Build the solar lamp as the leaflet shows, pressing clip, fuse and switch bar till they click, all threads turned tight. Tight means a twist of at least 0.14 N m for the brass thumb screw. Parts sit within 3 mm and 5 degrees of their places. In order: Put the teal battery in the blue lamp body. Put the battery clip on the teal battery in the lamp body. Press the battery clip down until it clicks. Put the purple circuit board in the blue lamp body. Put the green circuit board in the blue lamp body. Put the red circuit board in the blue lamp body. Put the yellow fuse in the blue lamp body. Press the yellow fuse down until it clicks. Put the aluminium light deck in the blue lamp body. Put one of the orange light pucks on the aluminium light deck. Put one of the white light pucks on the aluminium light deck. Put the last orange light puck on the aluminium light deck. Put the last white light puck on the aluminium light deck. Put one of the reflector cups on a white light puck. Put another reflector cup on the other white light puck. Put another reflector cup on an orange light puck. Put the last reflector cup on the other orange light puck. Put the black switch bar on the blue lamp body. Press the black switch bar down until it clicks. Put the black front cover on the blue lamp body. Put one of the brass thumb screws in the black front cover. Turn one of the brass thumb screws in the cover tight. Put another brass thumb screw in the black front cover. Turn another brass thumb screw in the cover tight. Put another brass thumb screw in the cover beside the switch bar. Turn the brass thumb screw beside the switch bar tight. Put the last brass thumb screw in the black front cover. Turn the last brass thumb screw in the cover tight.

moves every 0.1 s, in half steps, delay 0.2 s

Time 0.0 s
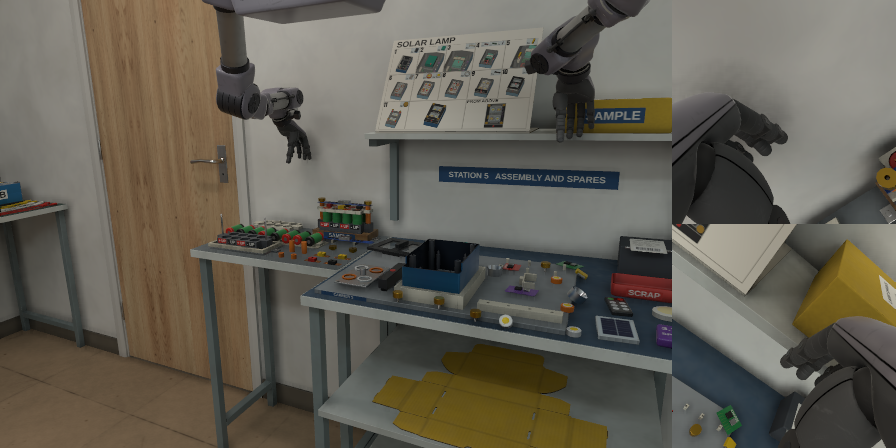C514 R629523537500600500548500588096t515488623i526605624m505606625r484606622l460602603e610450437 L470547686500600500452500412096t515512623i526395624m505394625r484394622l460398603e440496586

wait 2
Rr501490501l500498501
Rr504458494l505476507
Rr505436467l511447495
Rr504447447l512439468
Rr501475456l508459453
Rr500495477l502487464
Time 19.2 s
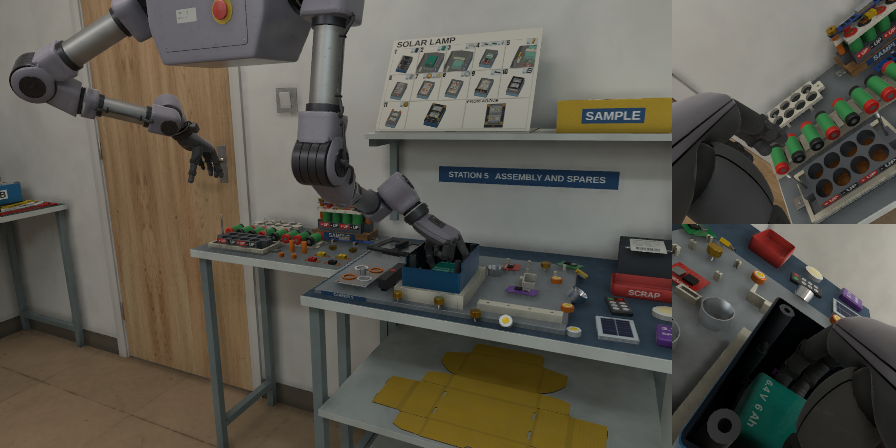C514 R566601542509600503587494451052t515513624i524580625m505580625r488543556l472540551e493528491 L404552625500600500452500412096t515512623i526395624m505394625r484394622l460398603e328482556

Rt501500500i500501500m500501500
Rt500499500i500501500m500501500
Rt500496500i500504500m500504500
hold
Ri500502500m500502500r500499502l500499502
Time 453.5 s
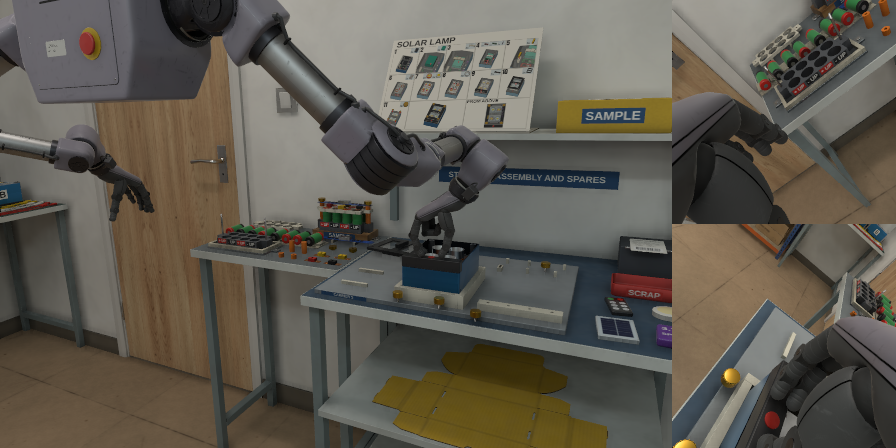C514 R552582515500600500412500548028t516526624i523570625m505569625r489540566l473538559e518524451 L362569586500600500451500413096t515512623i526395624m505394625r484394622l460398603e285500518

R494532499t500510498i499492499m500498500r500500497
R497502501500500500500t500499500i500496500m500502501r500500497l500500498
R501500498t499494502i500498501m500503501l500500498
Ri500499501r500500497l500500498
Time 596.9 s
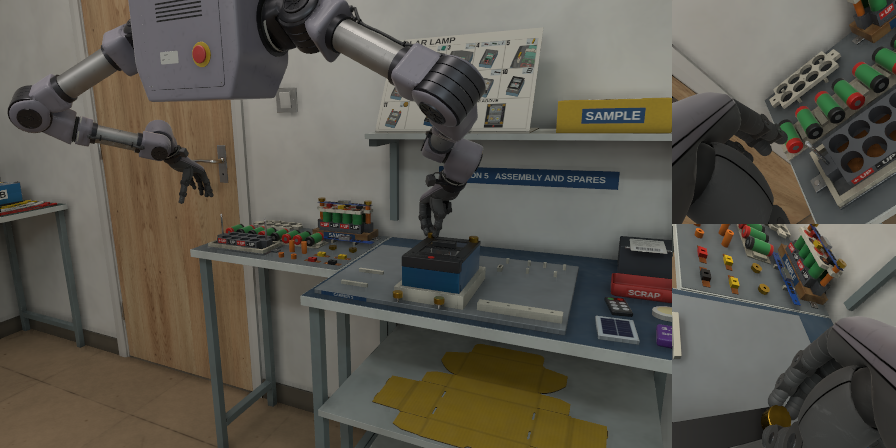C514 R560582557499600500476500597013t514533623i522561625m505561625r488542556l472539551e546498464 L391569640500600500451500413096t515512623i526395624m505394625r484394622l460398603e315500572

R500500500501560498500
R500500500499560497500
R502498501498562499500
R502498501498560499500
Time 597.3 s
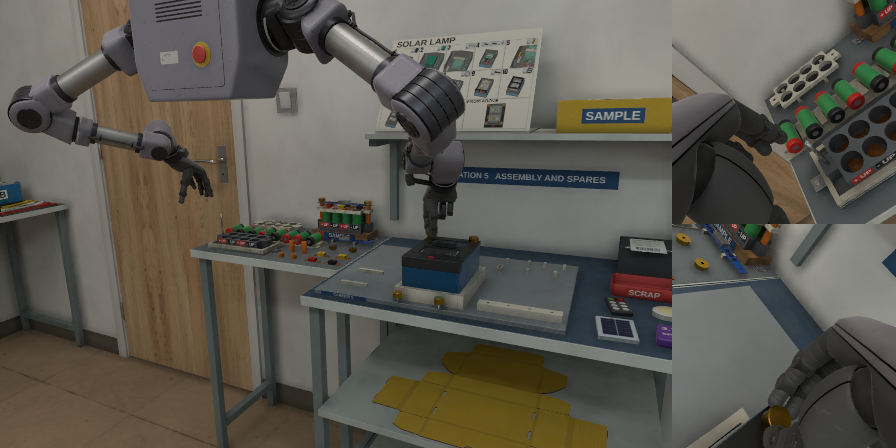C514 R560582557500600501517499598013t513533623i522561625m505561625r488542556l472539551e534507459 L391569640500600500451500413096t515512623i526395624m505394625r484394622l460398603e315500572

R503498499498562499500t506527489i499485494r500501500l500501500
R501498498499560497500
R500500500500494500500
hold
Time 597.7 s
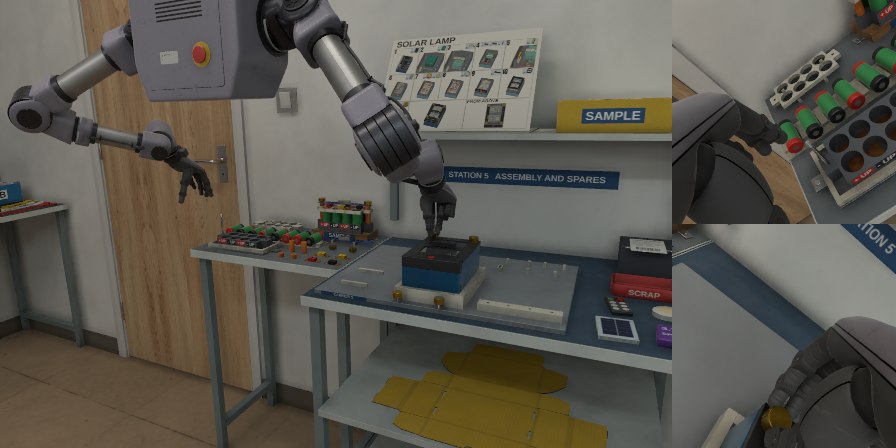C514 R560582557500600500556500583013t512533623i522561625m505561625r488542556l472540551e517521461 L391569640500600500451500413096t515512623i526395624m505394625r484394622l460398603e315500572

Rt509528489
hold
hold
hold
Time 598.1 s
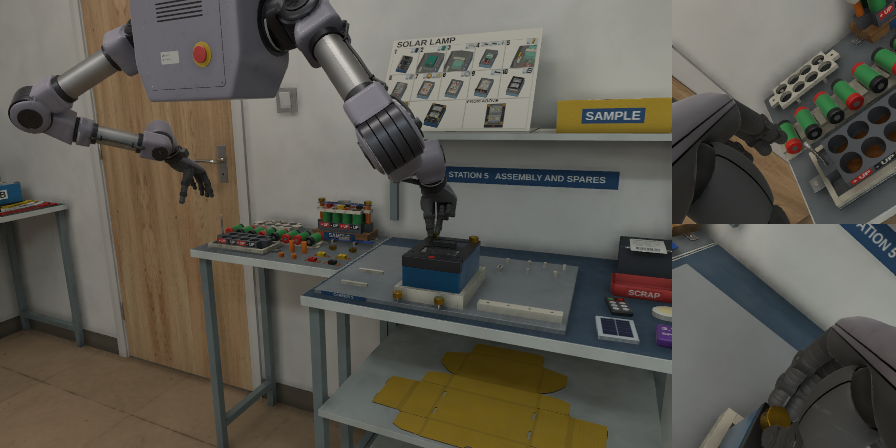C514 R560582557500600500545500589013t515532624i522561625m505560625r488543556l472540551e522517460 L391569640500600500451500413096t515512623i526395624m505394625r484394622l460398603e315500572

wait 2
Rt504524490i499487495m500488494
Rt502510497i500495498m500495498
Rt500499500i500501500m500501500
hold
Rt500499500
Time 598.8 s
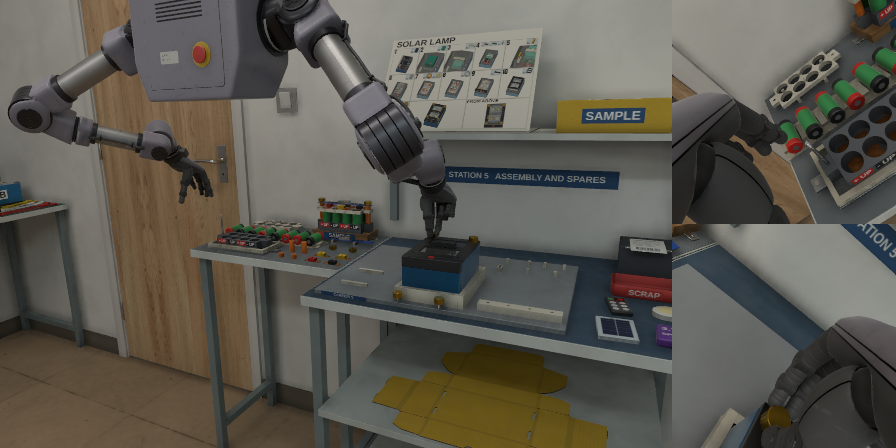C514 R560582557500600500545500590015t514532624i522562625m505561625r488543556l472540551e522517460 L391569640500600500451500413096t515512623i526395624m505394625r484394622l460398603e315500572

Ri500501500m500501500
Rt500498500i500502500m500502500
Rt501494500i501506500m500507500r500499502l500499502
Ri501506500r500499505l500499504
Rt500497500i500504500m500504500r500497507l501498505
Ri500501500r500498506l500498505
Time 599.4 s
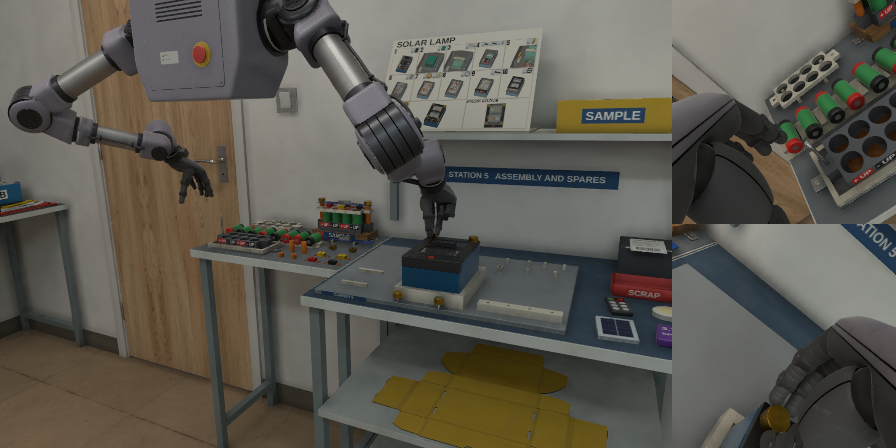C514 R560582557500600500545500589024t515527624i522567625m505566625r488542557l472540552e522517460 L391569640500600500451500413096t515512623i526395624m505394625r484394622l460398603e315500572

Ri500499500r500499505l500499504
Rr500500503l500500503
Rr500500502l500500502
hold
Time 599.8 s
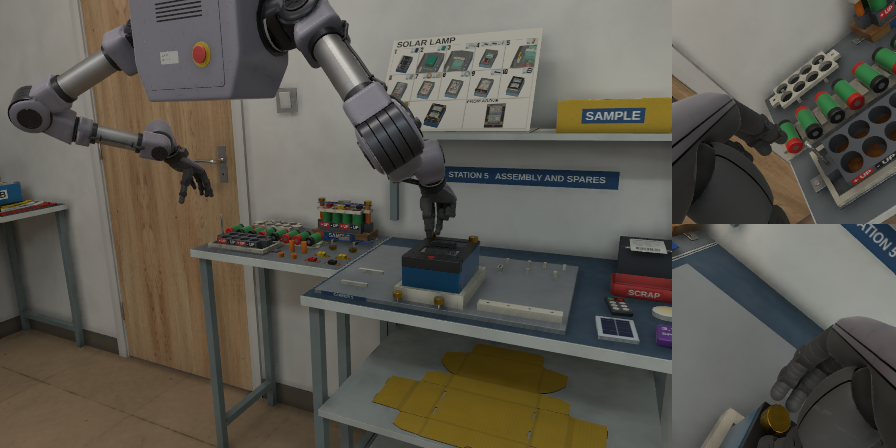C514 R560582557500600500545500589028t515525624i522569625m505569626r489540564l473538558e522517460 L391569640500600500451500413096t515512623i526395624m505394625r484394622l460398603e315500572

Rr500500501
hold
R501500498m500498500
Rt500503500i500496500m500495500
Rt500504500m500495500
Ri500495500m500494500
Rt500503501i500495500m500494500
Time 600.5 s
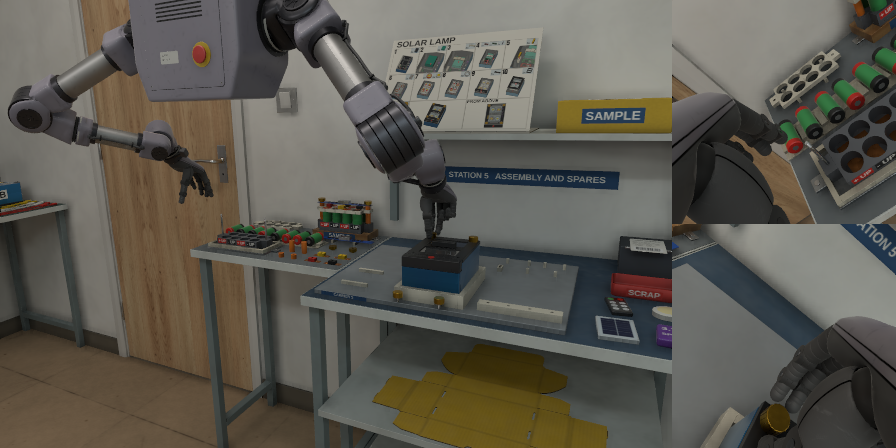C514 R560582557499600500545500589025t515526624i522567625m505566626r489540566l473538559e523516459 L392569640500600500451500413096t515512623i526395624m505394625r484394622l460398603e315500572

Rt500503501i500495500m500494500
R500500500t500504500i500501500m500500499
Rt500506500i500501500
Rt501510497i499494498m500493497r500500499
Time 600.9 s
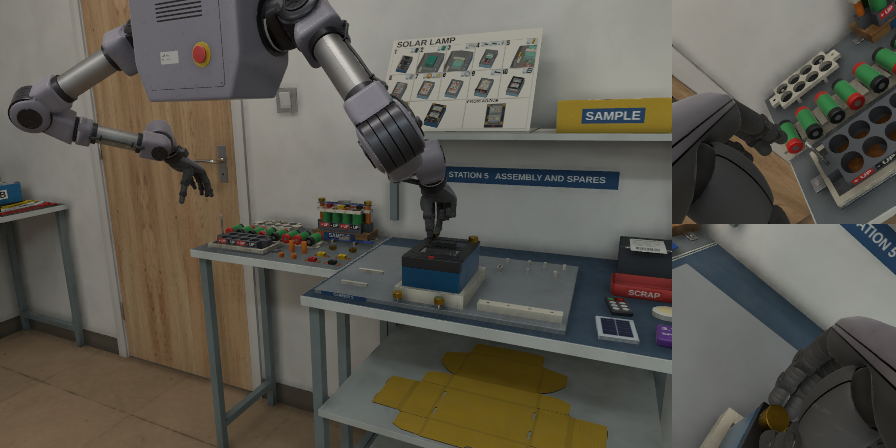C514 R560582557500600500545500589017t515530625i522563626m505561626r489540566l473538559e523516460 L392569640500600500451500413096t515512623i526395624m505394625r484394622l460398603e315500572

Rt502520493i499486496m500486495r500500497l500500498
Rt504529487i498481493m500481492
Rm500483492r500500497l500500497
Rt504530487r500500497
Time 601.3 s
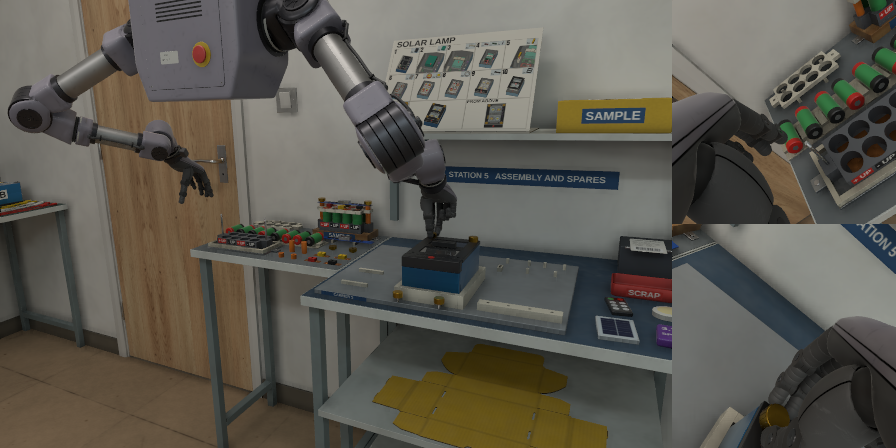C514 R560582557500600500545500589014t515532624i522562625m505560625r489540564l473538558e523516460 L392569640500600500451500413096t515512623i526395624m505394625r484394622l460398603e315500572

R500500500498506499500l500500498
R500500500500512500500r500500497l500500498
R500500500500516500500
R500498500500518500500r500501497l500500498
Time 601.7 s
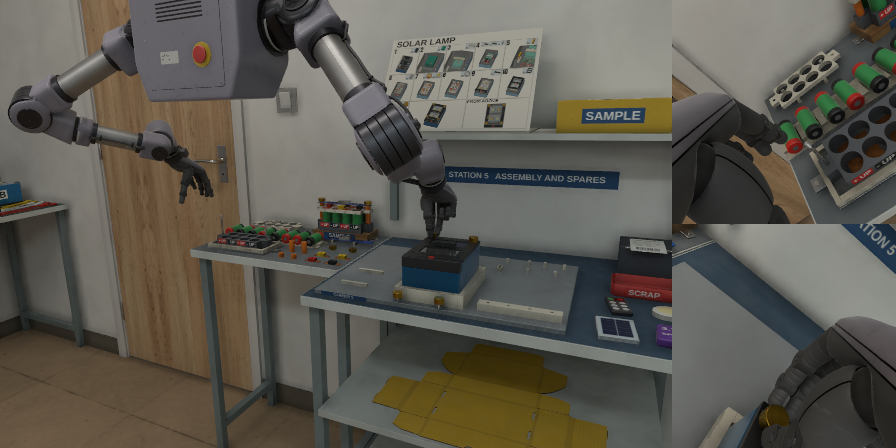C514 R560582557500600500548500588013t514533624i522561625m505559625r489540561l473538555e521518460 L391569640500600500451500413096t515512623i526395624m505394625r484394622l460398603e315500572

R500500500500518500500
R500500500500518500500t506530487r500501498l500501498
R500500500500518500500
R500500500498518499500r500501498l500501498
